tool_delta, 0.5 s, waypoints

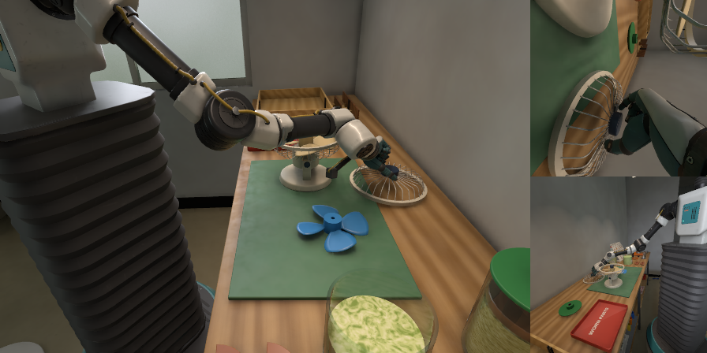R 326 432 768, 74 67 3, -5 1 100, 43, tips 15 7 124, 15 87 125, 6 43 74, -10 41 65, -22 39 59. Base. Camera 490, -3 49 87, 100 5 0

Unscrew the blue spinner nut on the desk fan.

R492500467502502502499t500500500i500500500m500500500r500499501l500500500 B500500500
